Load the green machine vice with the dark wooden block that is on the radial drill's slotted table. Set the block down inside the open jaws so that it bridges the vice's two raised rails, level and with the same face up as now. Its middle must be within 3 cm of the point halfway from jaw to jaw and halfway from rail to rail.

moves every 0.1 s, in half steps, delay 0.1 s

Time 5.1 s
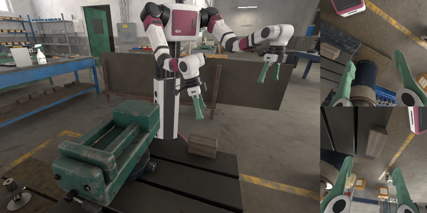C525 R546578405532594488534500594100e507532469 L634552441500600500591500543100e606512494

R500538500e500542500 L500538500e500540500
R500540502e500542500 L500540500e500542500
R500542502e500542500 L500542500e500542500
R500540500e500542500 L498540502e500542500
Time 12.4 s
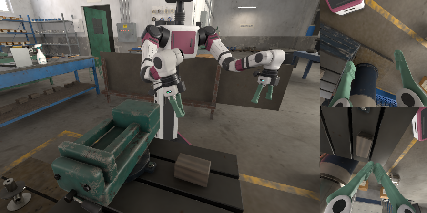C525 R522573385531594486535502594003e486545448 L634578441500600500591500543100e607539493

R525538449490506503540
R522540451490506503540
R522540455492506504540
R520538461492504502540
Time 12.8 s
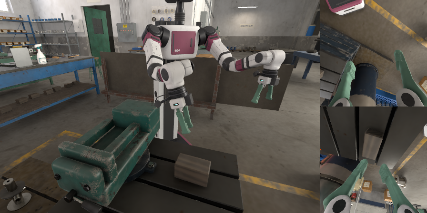C525 R527582375529594481539507592037e496540445 L634578441500600500590500543100e607539493

R516532467492504502540
R511528475494504502540
R509524480494504502540
R507518484
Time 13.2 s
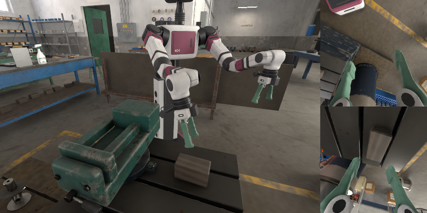C525 R530589368527593477541511591073e504533442 L634578441500600500591500543100e607539493

R504510490496502502500
R502504494
hold
hold
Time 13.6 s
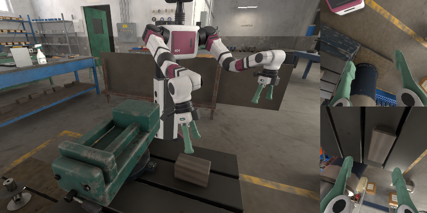C525 R531591366526593474542513590100e508527440 L634578441500600500591500543100e607539493

R500500500
hold
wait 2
R500508500e500510500 L500510500e500510500
R500524500e500526500 L500526500e500526500
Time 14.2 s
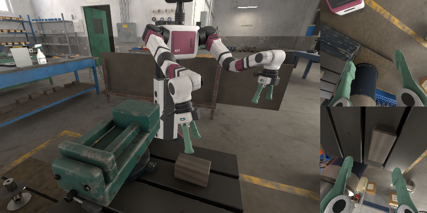C525 R531591366526593474542513590100e508527440 L634578441500600500590500543100e607539493

R500542500e502532498 L500540500e500540500
R500552500e510524495 L500550500e500544502
R500550500e510522495 L500552500e498544502
R500542500e504532498 L500544500e500542500
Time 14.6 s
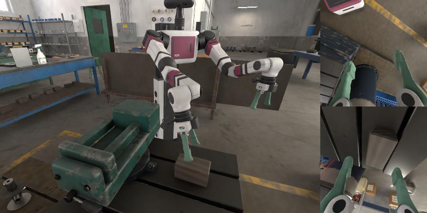C525 R531601366526593474542513590100e509532440 L634588441500600500590500543100e606546493

R500538500e500542500 L500536500e500540500
R500528500e490558503 L500528500e502538498
R500514500e488548505 L500514500e502524498
hold
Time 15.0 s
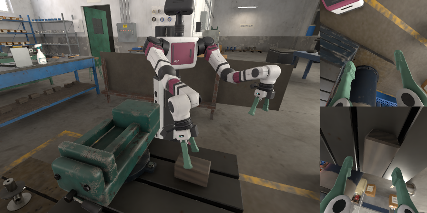C525 R531608366526593474542513590100e509542440 L634596441500600500591500543100e606555493

hold
hold
hold
hold
R500502500
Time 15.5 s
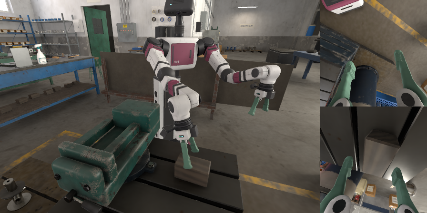C525 R531608366526593474542513590100e508544440 L634595441500600500590500543100e607556493

hold
R500500500 L500502500
R500502500e500504500
R500504500e498508500 L500504500
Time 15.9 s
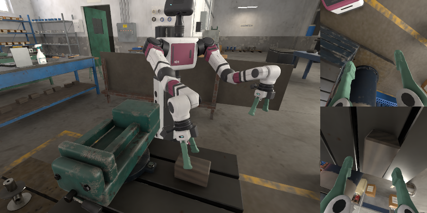C525 R531608366526593474542513590100e508544440 L634596441500600500590500543100e607556493

Re498506500 L500504500
R500504500e500504500 L500504502
R500506502e500508498 L500506502
R500506502e500508498 L500506500
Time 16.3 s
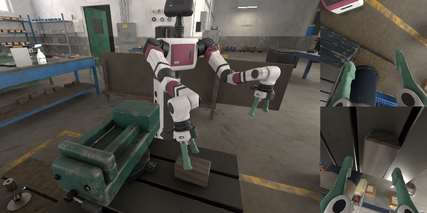C525 R531609366526593474542513590100e508545440 L634597441500600500591500543100e607557493

R500506500e500506500 L500506500
R500508500e500506498 L500506500
R500508500e500508500 L500508500
R500508500e500508500 L500508500
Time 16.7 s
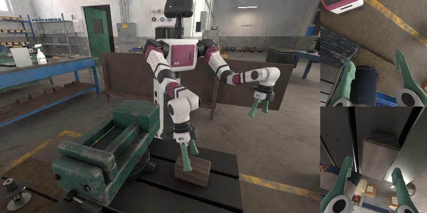C525 R531611366526593474542513590100e508547440 L634598441500600500591500543100e607559493

R500508500e500508500 L500508500
R500508500e500510500 L500510500
R500508500e500510500 L500510500
R500510500e500510500 L500510502
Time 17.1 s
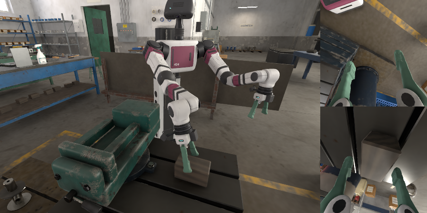C525 R531613366526593474542513590100e508549440 L634600441500600500590500543100e607561493

R500510500e500510500 L500510502
R500510500e500510500 L500510500
R500510500e500510500 L500510500
R500510500e500510500 L500510500
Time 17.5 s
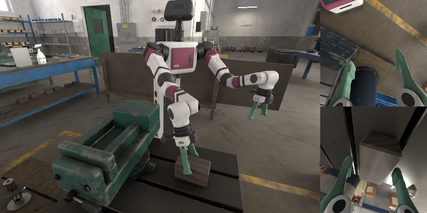C525 R531615366526593474542513590100e508551440 L634603441500600500591500543100e607563493

R500510500e500510500 L500510500
R500510500e500510500 L500510500
R500510500e498510500 L500510500
R500508500e498510500 L500508500
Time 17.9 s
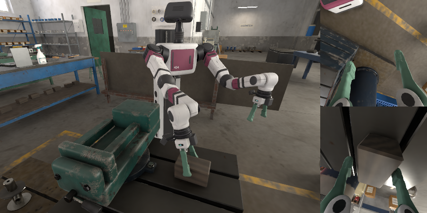C525 R531618366526593474542513590100e508553440 L634605441500600500591500543100e607566493

R498508502e498512498 L500508500
R498510502e500510500 L500508502
R500510500e500508500 L500510502
R502508500e500508500 L500510500
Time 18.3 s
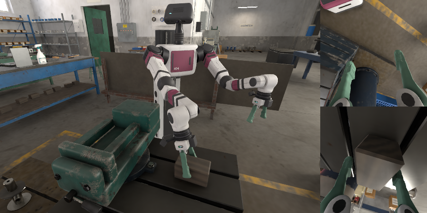C525 R531620366526593474542513590100e508556440 L634607441500600500590500543100e607567493

R500508500e500508500 L500508500
R500508500e500508500 L498506500
R500506500e500506500 L498506500
R500504500e500506500 L500506500
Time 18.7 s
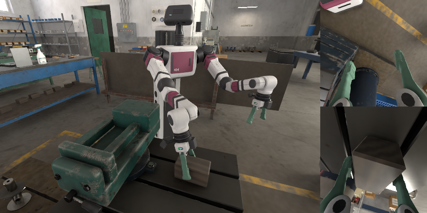C525 R531622366526593474542513590100e508557440 L634609441500600500590500543100e607570493

R500504500e500506500 L500506500
R500506502e500508498 L500506500
R500504500e500504500 L500504500
R500504500e500502500 L500502500
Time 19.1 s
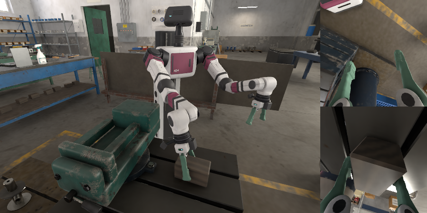C525 R531623366526593474542513590100e508559440 L634610441500600500590500543100e607571493

Re500502500 L500502502
R500502500
L500502500
hold
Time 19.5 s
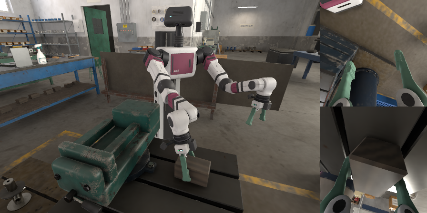C525 R531623366526593474542513590100e508559440 L634611441500600500591500543100e607572493

L500500500
hold
hold
R500500502500500500460
R500500502500500500460
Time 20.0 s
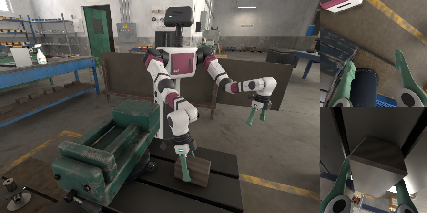C525 R531623366526593474542513590100e508559440 L634611441500600500591500543100e607571493

R500500500500500500460
R500500500500500500460
R500500502500500500460
R500500502500500500490
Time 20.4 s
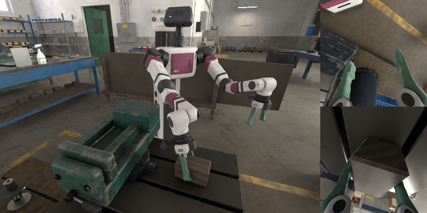C525 R531623366526593474542513590086e508559440 L634611441500600500591500543100e607571493

R500500500500500500490
R500500500500500500490
hold
hold
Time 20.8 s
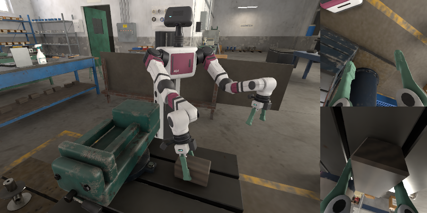C525 R531623366526593474542514590085e508559440 L634611441500600500590500543100e607571493

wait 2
R500498500 L500498500
R500488500e500488498 L500488500e500490500
R500472500e500468498 L500472500e500472500
R500454502e498462500 L500458502e500460500
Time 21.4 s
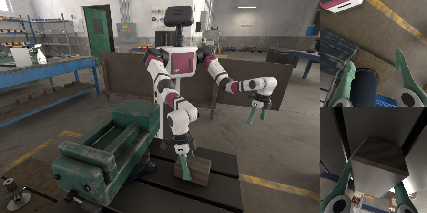C525 R531622366526593474542513590085e508559440 L634609441500600500591500543100e607571493

R500440502e492466504 L500448504e500454500
R500440502e492468502 L500446502e502454498
R498450502e494464500 L500452500e500456498
R500460500e500454498 L500462500e500460500
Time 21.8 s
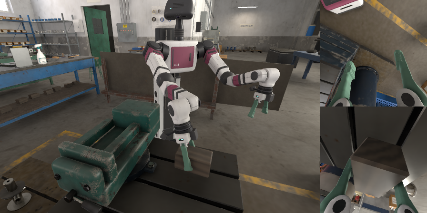C525 R531610366526593474542513590085e507551441 L634598441500600500591500543100e607561493

R500472500e508448496 L500474502e498466502
L500490502
hold
R500498500
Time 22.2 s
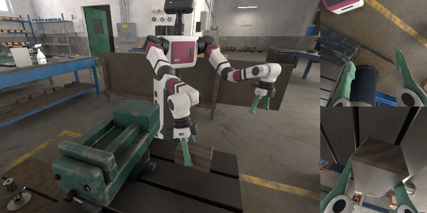C525 R531606366526593474542513590085e508542440 L634593441500600500590500543100e607554493

hold
hold
R498480502500500498500
R492460502
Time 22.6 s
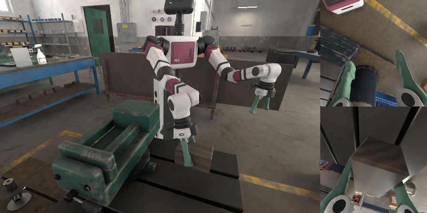C525 R531606366526593474542513590085e507543441 L634593441500600500591500543100e607554493

R478442505
R462430506
R437428509500498500500
R421434510
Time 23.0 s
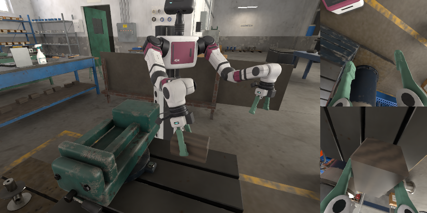C525 R525593367526593473542514590085e500549442 L634593441500600500590500543100e607554493

R409444511
R403452513502496498500
R401460515
R399466515
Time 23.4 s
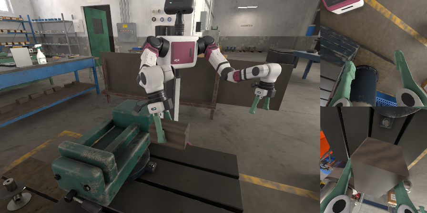C525 R505582369527593474541513590085e482550442 L634593441500600500591500543100e607554493

R399470519500498500500
R399474523
R397482525500498500500
R397488525
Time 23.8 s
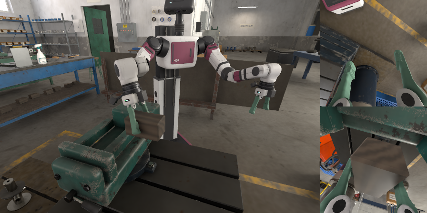C525 R483576373528593474539513591085e462547445 L634593441500600500590500543100e607554493

R399492527500498500500
R398494529
R400500529
R407506527
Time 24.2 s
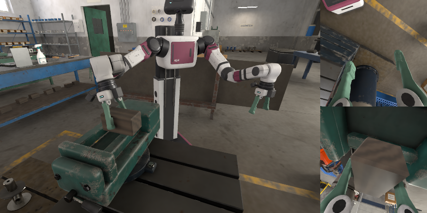C525 R460576379528593475538513591085e443540453 L634593441500600500591500543100e607554493

R421514522
R441522517
R465526510502500502500
R484522505
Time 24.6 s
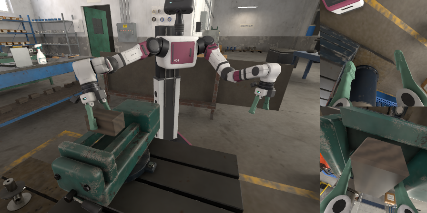C525 R444580384528593475538513591085e434535459 L634593441500600500591500543100e607554493

R496510504
hold
R500496502
hold
